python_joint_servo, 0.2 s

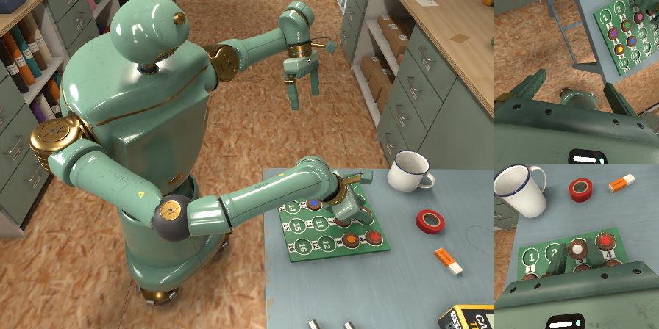R joints 100 -6 -78 60 -135 60 3, 688 180 46, 48 55 -68, 76 -65 1, 37. L joints 37 83 22 141 -121 129 13, 392 336 152, 36 -11 -92, 8 -99 15, 110. Torso joints 150. Camera 792 -361 709, -46 51 -73, 74 67 0
right.servo_j([1.737, -0.104, -1.363, 1.049, -2.355, 1.053, 0.054])
right.gripper.move(0.037)
left.servo_j([0.649, 1.446, 0.386, 2.459, -2.119, 2.244, 0.235])
left.gripper.move(0.110)
torso.move(0.150)

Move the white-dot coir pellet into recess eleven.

right.servo_j([1.742, 0.038, -1.386, 1.313, -2.427, 1.123, 0.182])
right.gripper.move(0.033)
left.servo_j([0.651, 1.448, 0.385, 2.459, -2.117, 2.242, 0.237])
